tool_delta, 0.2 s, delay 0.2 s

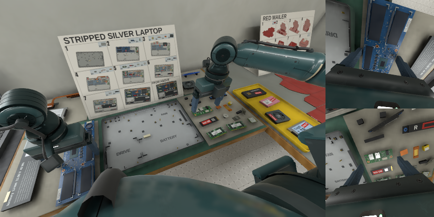R 168 351 356, 1 100 -1, 94 0 34, 95. L -258 381 166, -1 100 0, -93 -1 -36, 97. Base. Head -20 46. Camera 403, 0 72 70, 100 0 0

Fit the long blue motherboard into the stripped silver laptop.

R500500503500500500500 L500500499500500500483 B500500500
